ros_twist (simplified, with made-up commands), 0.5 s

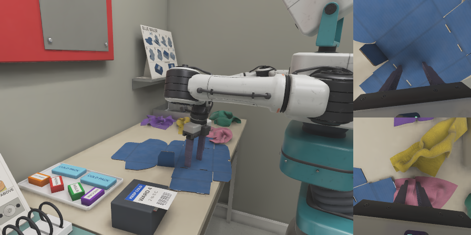R 603 -334 14, 9 -1 -100, -11 -99 0, 28. L 451 14 16, 7 -1 -100, -12 -99 0, 70. Base. Camera 74 784 429, 50 -83 -27, -85 -52 3

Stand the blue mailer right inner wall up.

right_twist: {linear: {x: -0.001, y: -0.021, z: 0.000}, angular: {x: 0.00, y: 0.01, z: 0.00}}
right_gripper: {position: 0.009}
left_twist: {linear: {x: 0.000, y: 0.000, z: 0.000}, angular: {x: 0.00, y: 0.00, z: 0.00}}
left_gripper: {position: 0.070}
cmd_vel: {linear: {x: 0.000, y: 0.000}, angular: {z: 0.000}}
